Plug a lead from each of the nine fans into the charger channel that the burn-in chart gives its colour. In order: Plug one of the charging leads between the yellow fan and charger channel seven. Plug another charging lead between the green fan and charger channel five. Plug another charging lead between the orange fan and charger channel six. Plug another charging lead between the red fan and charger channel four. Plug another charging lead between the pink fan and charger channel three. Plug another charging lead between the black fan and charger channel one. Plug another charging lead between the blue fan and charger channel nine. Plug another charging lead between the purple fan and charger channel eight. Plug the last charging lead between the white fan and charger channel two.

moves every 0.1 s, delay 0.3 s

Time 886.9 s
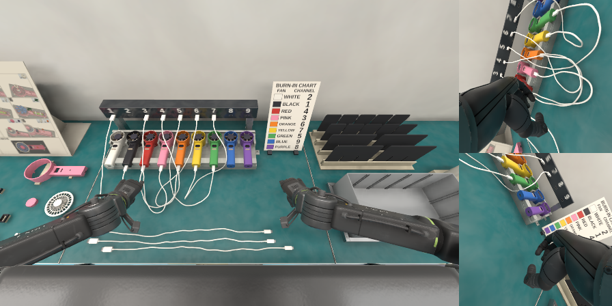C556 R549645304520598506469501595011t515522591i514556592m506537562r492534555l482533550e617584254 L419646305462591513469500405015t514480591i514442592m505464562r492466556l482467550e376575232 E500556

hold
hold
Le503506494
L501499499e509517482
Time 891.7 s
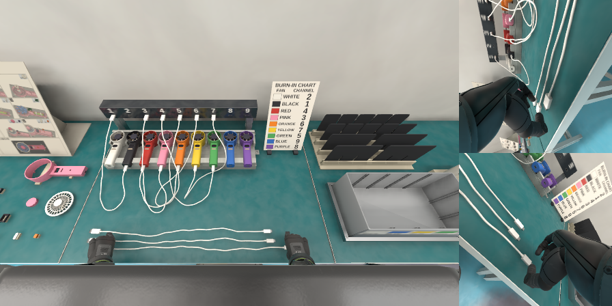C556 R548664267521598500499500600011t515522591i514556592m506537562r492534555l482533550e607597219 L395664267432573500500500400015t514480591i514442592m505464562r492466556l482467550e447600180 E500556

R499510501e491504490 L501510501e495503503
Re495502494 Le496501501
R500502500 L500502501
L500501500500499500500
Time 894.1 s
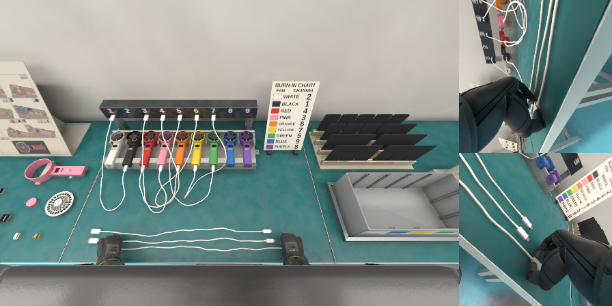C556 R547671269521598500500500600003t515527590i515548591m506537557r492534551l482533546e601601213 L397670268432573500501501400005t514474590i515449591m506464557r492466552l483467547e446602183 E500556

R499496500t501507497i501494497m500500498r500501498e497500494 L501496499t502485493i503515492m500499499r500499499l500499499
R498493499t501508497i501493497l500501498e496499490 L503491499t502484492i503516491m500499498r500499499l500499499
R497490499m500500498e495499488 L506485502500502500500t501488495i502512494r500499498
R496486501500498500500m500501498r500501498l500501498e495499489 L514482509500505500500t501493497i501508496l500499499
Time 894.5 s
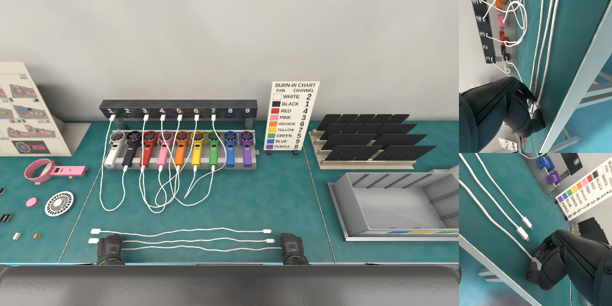C556 R547671269521598500500500600003t515527590i515548591m506537557r492535550l482534546e601601213 L397670268432573500501500400005t514474590i515449592m506463555r492466550l482466545e447602182 E500556

R494483504500495500500e496499490 L523480519500509500500m500500499l500499499e480495496
R492481510500491500500e500499498 L533479530500512500500r499499499e464497501
R490479515500488499500e504500508 L540478537500515500500t501491496e451500508
R489478519500485499500 L543478540500517499500t501490495i502510494e453505516
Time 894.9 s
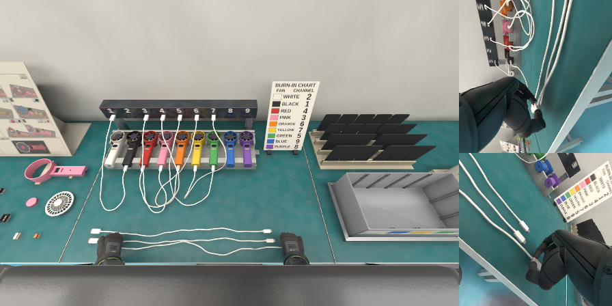C556 R546667269521598500499500600002t515528590i515548592m506537554r492536548l482535543e600600210 L401665270432573502497500400005t514474590i515450592m506462553r492465548l482465544e446600181 E500556

R488477520500483500500 L545479542500518498500t501488494i502511493
R488477521500482500500 L545479542499518497500t502487493i503513492
R488477522500482501500 L546478542499519497500t501485492i503514491
R487478522500482500500 L545478542499519497500t502484491i504515490
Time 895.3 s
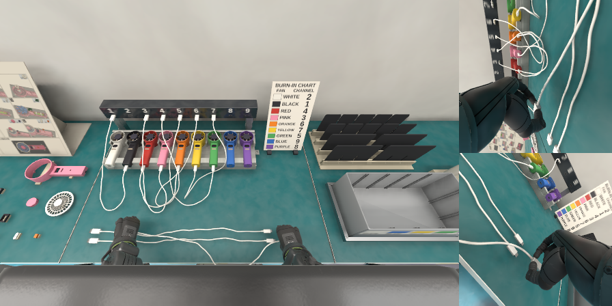C556 R542659274521598503483500599003t515528590i515548592m506538553r492536547l482535543e601601211 L415657283433573514479500402005t515474590i515450592m506462553r491464547l482465543e432601183 E500556

R485480523500482500500 L545478542499519497500
R483484523500482500500 L545478542499518498500
R482487525500482501500 L545478542499518498500
R482490525500483501500t501508496i502492495 L545478542500518499500
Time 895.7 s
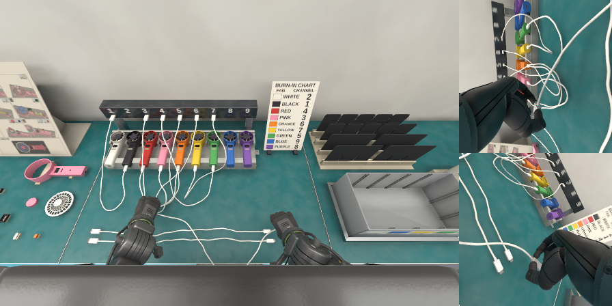C556 R538651282520598508462501592003t515528590i515548592m506538553r492536547l482535543e604601220 L431649298440575527458500409005t515474590i515450592m506462553r491464547l482465543e423607194 E500556

R481492526500483501500t501510495i502490494 L546479542501519500500
R480493526500482500500t501511494i502489493 L546482542502519501500
R479493526500482500500t501513493i502488492 L547484542502519501500
R479493525500482501500t501514492i502486491 L547486541502518501500
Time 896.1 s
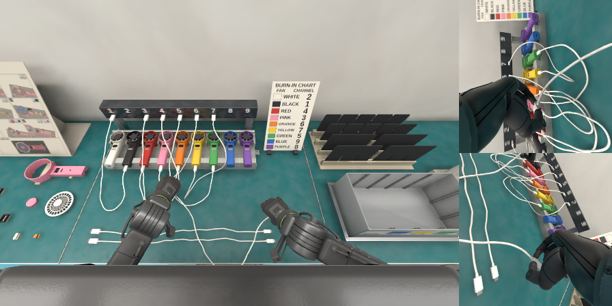C556 R532647289518598511445501584002t515528590i515548592m506538553r492536547l482535543e604603230 L446643311447576537442500418005t515474590i515450592m506462553r491464547l482465543e420614211 E500556

R479493525500482501500t502516492i501485490 L547486541502518501500
R479493525500482501500 L547486540502518501500
R480493525500483500500 L548486540502518500500
R479493525500483500500 L548486540501518499500
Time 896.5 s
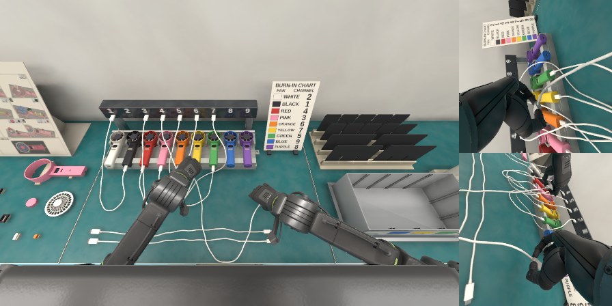C556 R524645300515598515426501567002t514528590i517548592m506538553r492536547l482535543e601605242 L464637327456574551424499435005t515474590i515450592m506462553r491464547l482465543e423619230 E500556

R480493525500482501500 L548485540500518499500
R479493525500482501500 L547485541500518499500e514485559
R480493525500482501500 L547486541500518499500e515481557
R479493525500482500500 L547486540500518499500e516477555
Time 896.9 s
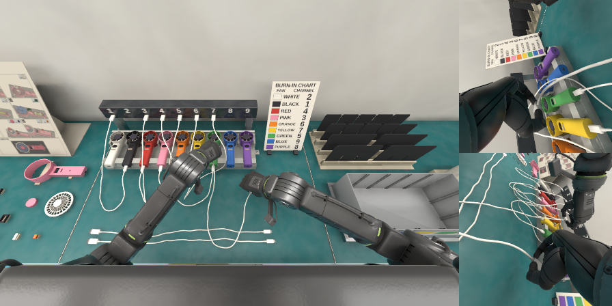C556 R516642309512598518413501550002t514528591i515548592m506538553r492536547l482535543e598605254 L482632342467573560412499453005t516474590i515450592m506462553r491464547l482465543e428620250 E500556

R479493525500482500500 L547486540500518499500e514471556
R479494524500483501500 L543488539501517498500e515468553
R480496524500483501500 L538491539501516498500e518468547
R482499522500484501500 L533495537500515499500e522470539
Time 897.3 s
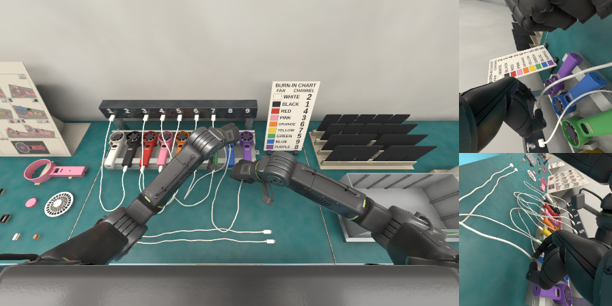C556 R509640318507598519404501529002t514528591i515548592m506538553r492536547l482535543e593603266 L499628356480573565404498472005t516474590i515450592m506462553r491464547l482465543e434614269 E500556

R484501520500485500500 L528497534500513499500
R488502515501489500500 L522498527500510499500t500484491
R491502510501493500500 L515498519500507499500
L508498510501504499500
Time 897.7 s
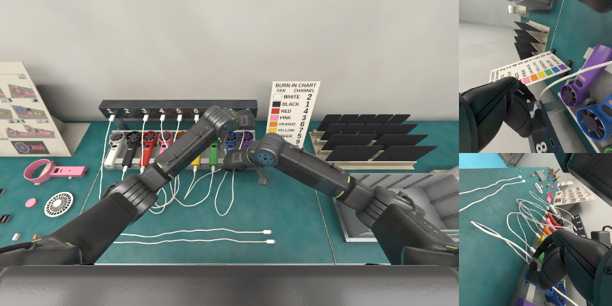C556 R502640327502598520400501509002t514528591i515548592m506538553r492536547l482535543e587600277 L513626370493573568400499491005t516474590i515450592m506462553r491464547l482465543e440603286 E500556

R498500501500498500500t503514492i503487491m500500499 L503497504501502499500
R499499499t502509495i502491494 L501498500t500488494i503512493
R499499499500500500500t502507497i502493496 Lt499493497i501508496
hold
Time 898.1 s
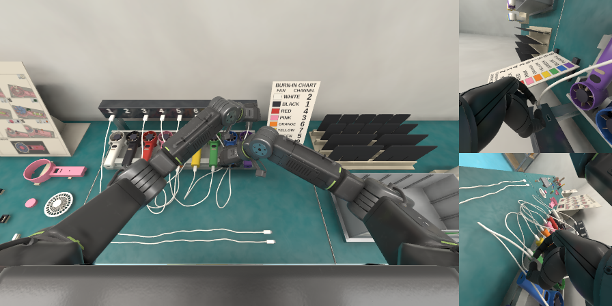C556 R499640330501598521400501500002t514528591i515548592m506538553r492536547l482535543e583599281 L518626376499573568400499499005t515474590i515450592m506462553r491464547l482465543e446596292 E500556

Ri501493496
Lt502492497
hold
R500499498 L499499498
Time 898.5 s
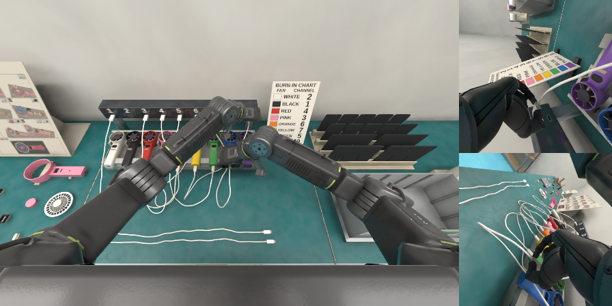C556 R499640330501598520400501500002t516528591i517548592m506538552r492536547l482535543e582598281 L518625377500573568400500500005t513474590i515450592m506462553r491464547l482465543e446596293 E500556

L499498497
hold
hold
hold
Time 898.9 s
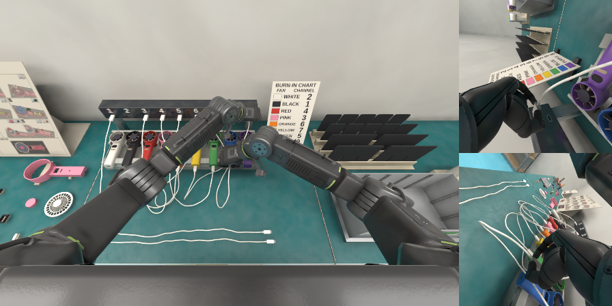C556 R499640330501598520400501500003t516528591i515548592m506538552r492536547l482535543e582599281 L518625377500573569400500500006t514474590i515450592m506462553r491464547l482465543e446596293 E500556

R500506499499499500500 L499504500499500499500
R500513499499498500500 L499510501497501499500
R500523499498497500500 L499518504495501498500
R501529500498496499500 L499522506494501497500
R501533501497495499500 L499519507495501497500
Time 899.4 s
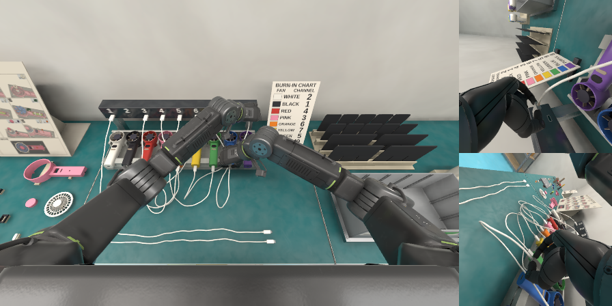C556 R499641330501598520400501500003t516528591i515548592m506538552r492536547l482535543e582599281 L518626377500573568400500500006t514474590i515450592m506462553r491464547l482465543e446596293 E500556

R501533501497495499500t500508496i502492496 L499513507t502490496i502509495
R500526502498496499500t500510495i502491495 L499506506498500499500t501492497i501508496
R501518504t500512494i502489494 L500502505
R500509505t501513493i501488492
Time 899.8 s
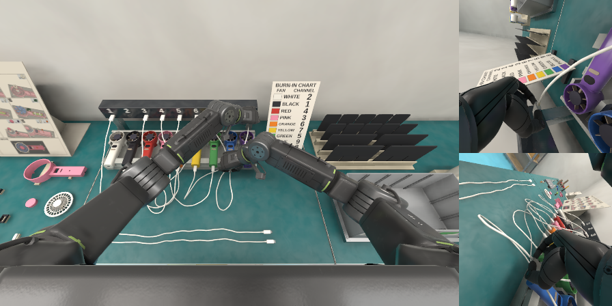C556 R499649330500598518400501496003t516528591i515548592m506538552r492536547l482535543e580600281 L518632378502577564400503501006t514474590i515450592m506462553r491464547l482465543e449595294 E500556

R500504506500499500500t501508496i501491495
Rt501507497i501493496
R500500501500500500500
hold
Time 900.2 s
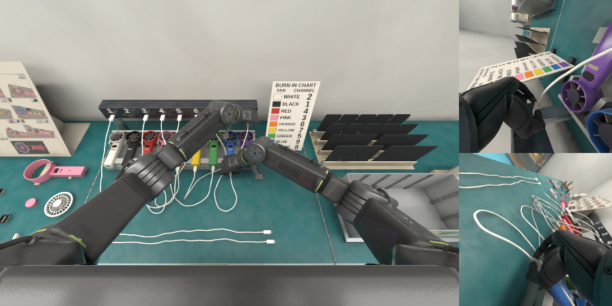C556 R500658332501599515400502491002t515528591i515548592m506538552r492536547l482535543e577602281 L518635381504578562400504501006t514474591i515450592m506462553r491464547l482465543e451593295 E500556

hold
R500498500500504503500 L499499499501500501500
R500498501499507506500 L499499500
R500499504499507506500 L499498503
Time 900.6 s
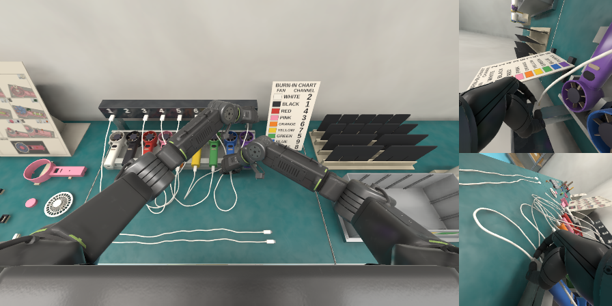C556 R500659333500599515400502491003t515528591i515548592m506538552r492536547l482535543e576601282 L518635381504578562400504501006t514474591i515450592m506462553r491464547l482465543e451593295 E500556

R500499506 L500498505
R499499506 L500498504
L499499503
Rt500510495i502490495 Lt501490495i502509495
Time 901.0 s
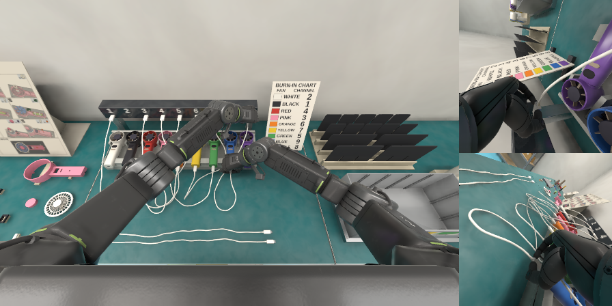C556 R500658334496599514400497497003t515528591i515548592m506538552r492536547l482535543e577602280 L518635382503578563400503501006t514474591i515450592m506462553r491464547l482465543e452593295 E500556

R500500501t500512494i502489494 Lt501489495i502510495
Rt500513493i502488493 Lt501487494i502512493
Rt501515492i502486491 Lt501486493i502513492
Rt501516491i500486490 Lt501484492i503515491
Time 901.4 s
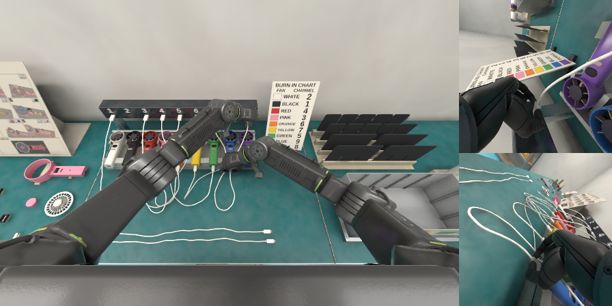C556 R500658336495599514400495498002t516528591i515548592m506538552r492536547l482535543e576602281 L518634383503578563400503501006t515474590i515450592m506462553r491464547l482465543e453591297 E500556

Rt502517491i501485490
L500500500500501500500
R501500499i503484489 L500500502500502500500
R500500496 L499500504501504501500
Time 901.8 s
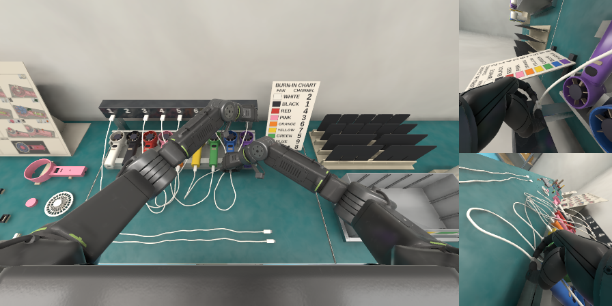C556 R500658335495599514400496498002t515528591i516548592m506538552r492536547l482535543e576602281 L518634383503578563400503501005t515474590i518450592m506462553r491464547l482465543e453591297 E500556

R500500494 Le502492505
R500500493t501514493i502487492
R500500494t500509496i501491495
hold
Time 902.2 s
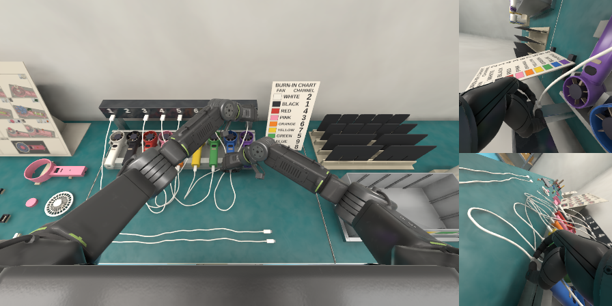C556 R500658335495599514400496498002t515528591i515548592m506538552r492536547l482535543e577603281 L518635384504578563400503504005t516474590i516450592m506462553r491464547l482465543e454591297 E500556

Rt501509496
hold
hold
hold
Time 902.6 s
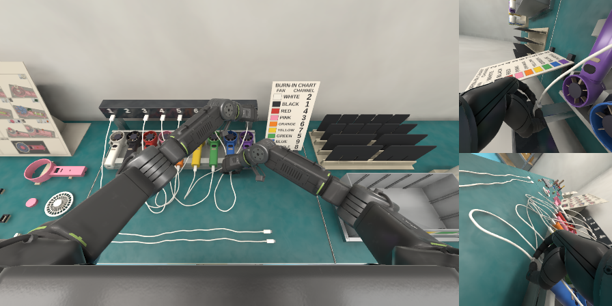C556 R500659333495599514400496498002t514528591i515548593m506538552r492536547l482535543e578603280 L518635384505578563400502504005t516474590i516450592m506462553r491464547l482465543e453590298 E500556

hold
R500499501
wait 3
L499499503500501500500
L499498505t501479488i503518487
L499498505500501500500i503519486
Lt501478487
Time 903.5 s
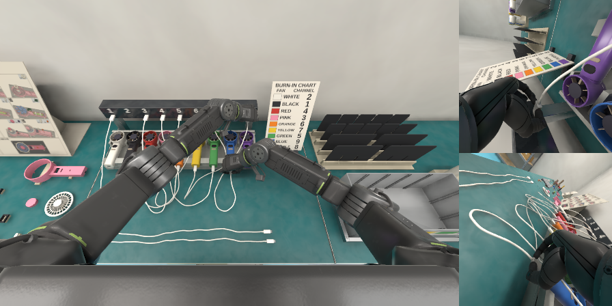C556 R500658333495599514400496498002t514528591i515548593m506538552r492536547l482535543e578603280 L518635384505578563400502504005t516474590i516450592m506462553r491464547l482465543e453590298 E500556

hold
hold
L499501505500502502500e505489506
L499501507500503504500e508484509
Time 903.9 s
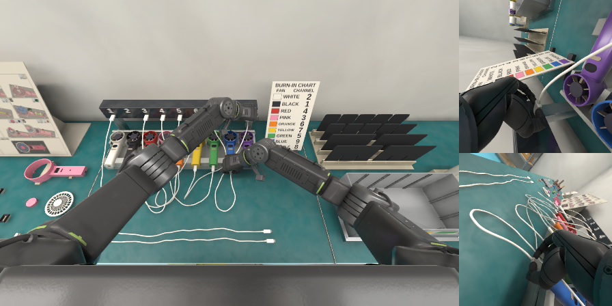C556 R500658334495599514400496498002t514528591i515548593m506538552r492536547l482535543e577603281 L518634385505578563400502506005t517474590i516450592m506462553r491464547l482465543e454589299 E500556

L499500507500502504500
R500501500
hold
hold
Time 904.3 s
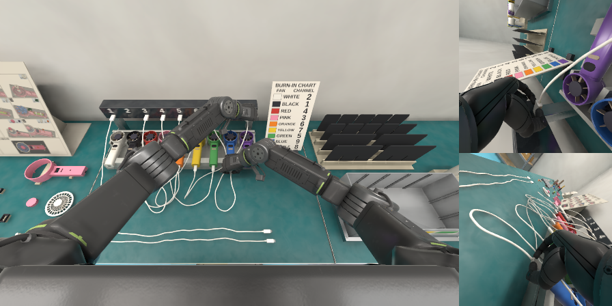C556 R500658334495599514400496498002t514528591i515548593m506538552r492536547l482535543e578603281 L518635385505578563400500508005t518474590i516450592m506462553r491464547l482465543e455587300 E500556

hold
Lt499483491i503515491
L498500500t499494497i501506497
Lt500501500i501500500
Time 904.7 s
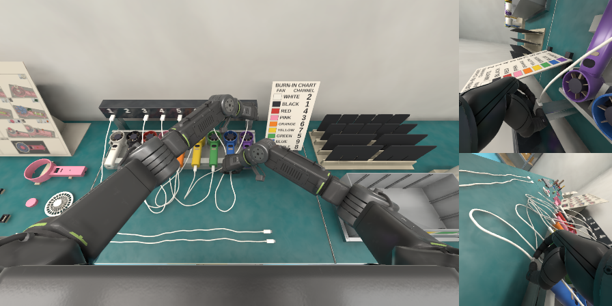C556 R500659333495599514400496498002t514528591i515548593m506538552r492536547l482535543e578603280 L518635386504578563400498508005t518474590i516450592m506462553r491464547l482465543e456585301 E500556

L498500500i500499500e498496502
Lt500502500i500498500
Lt500503500i500497500
Lt499505500i499494500m500500501r500501501l500501501
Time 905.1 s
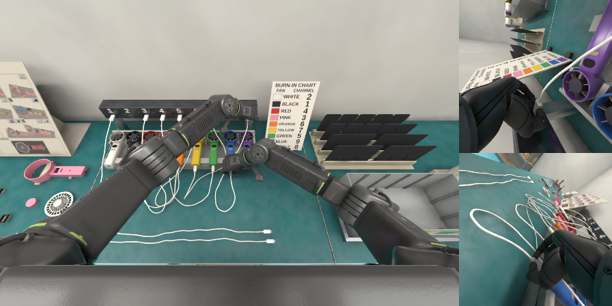C556 R500659333495599514400496498002t514528591i515548593m506538552r492536547l482535543e577603280 L518635386504578563400498508006t518474590i516450591m506462553r491464547l482465543e455585300 E500556

Lt498503500i499494500m500501505r500501504
Lt497501500i499496500m500502506r500501503l500501503
Li499499500m500501506r500501505l501501505
Lm500500505r500501504l501501504
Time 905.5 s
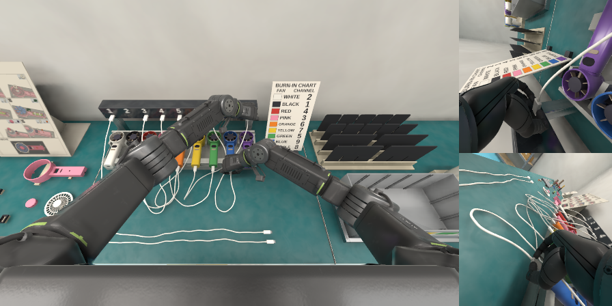C556 R500659333495599514400496498002t514528591i515548593m506538552r492536547l482535543e578603279 L518635386504578563400498508010t518477590i516447592m506462553r491464547l482465543e455584300 E500556

R499499500 Lt499499500r500501504l500500502
R500498502 Lr500500502l500500501
R500497502 Ll500500501
Lr500500501l501501502
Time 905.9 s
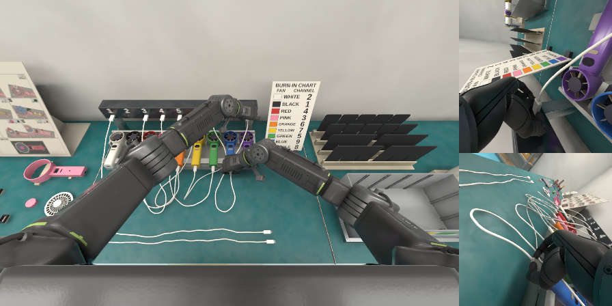C556 R500659333495599514400496498002t514528591i515548593m506538552r492536547l482535543e578603279 L518635386504578563400498508013t515479590i514442592m506464559r491466552l482466547e455584300 E500556

Lm500500501l500500501
Ll500500501
hold
hold
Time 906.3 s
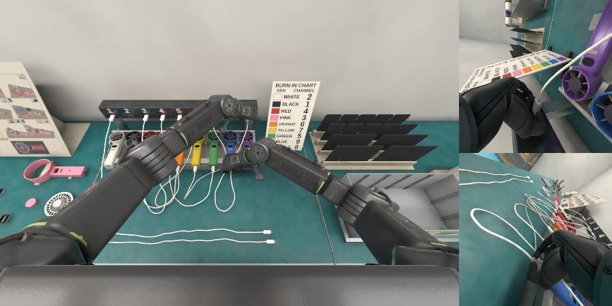C556 R500658334495599514400496498002t514528591i515548593m506538552r492536547l482535543e577603280 L518635386504578563400498508013t514478590i514442592m506464562r491466555l482467549e455584300 E500556

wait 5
R500500500
R500500503
R499499505
R499499505
Rt501510495
Rt501512494i503489493
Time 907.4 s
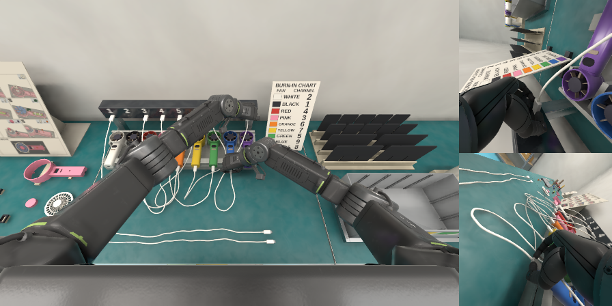C556 R500658334495599514400496498002t514528591i515548593m506538552r492536547l482535543e577603280 L518635386504578563400498508013t514478590i514442592m506464563r491466556l482467550e455584301 E500556

Rt501513493i503488492
Rt501515492i503486491
Rt501517491i503484490
R500500503t501518490i503484489
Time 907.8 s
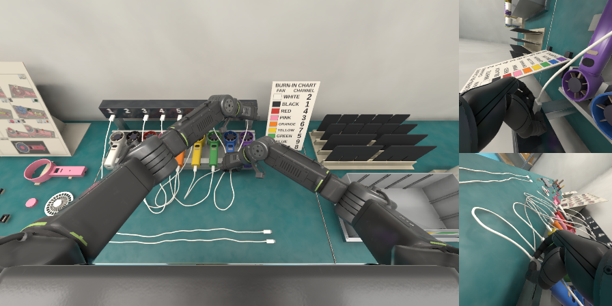C556 R500658335495599514400496498002t515528591i515548592m506538552r492536547l482535543e576602281 L518635386504578563400498508013t514478590i514442592m506464563r491466556l482467550e455584301 E500556

R500501504500499500500i503484489 L500499498
R499501504
hold
hold
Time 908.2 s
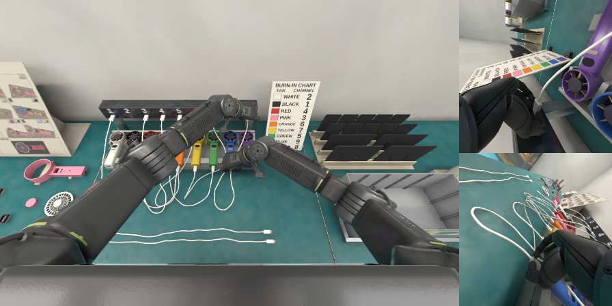C556 R500658336495599514400496498002t516528591i516547592m506538552r492536547l482535543e576602281 L518635386504578563400498508013t514478590i514442592m506464563r491466556l482467550e455584301 E500556

hold
hold
R500499505501497499500t501520488i504482487
R500499506500495498500t501522486i504480485
